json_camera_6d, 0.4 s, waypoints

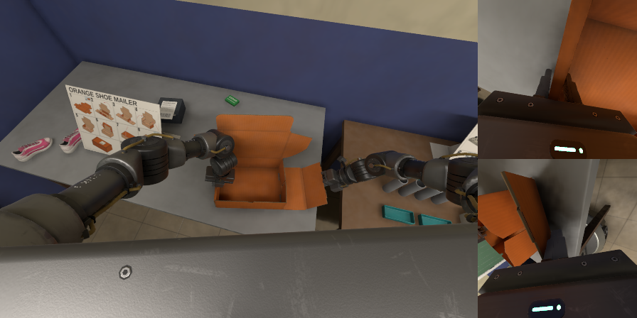R 320 117 871, -62 37 69, 78 32 53, 0. L -93 108 880, -20 47 86, 98 12 16, 24. Base. Camera 843, 0 -49 -87
{"right": {"position": [0.320, 0.117, 0.871], "rotation": [0.028, -0.872, 0.488, 0.785, 0.322, 0.530], "gripper": 0.000}, "left": {"position": [-0.093, 0.108, 0.880], "rotation": [0.025, -0.874, 0.485, 0.980, 0.117, 0.159], "gripper": 0.024}, "base": [0.000, 0.000, 0.000]}

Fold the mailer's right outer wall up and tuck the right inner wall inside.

{"right": {"position": [0.282, 0.092, 0.830], "rotation": [-0.016, -0.883, 0.469, 0.796, 0.273, 0.541], "gripper": 0.042}, "left": {"position": [-0.094, 0.111, 0.883], "rotation": [0.025, -0.871, 0.490, 0.978, 0.122, 0.169], "gripper": 0.022}, "base": [0.000, 0.000, 0.000]}
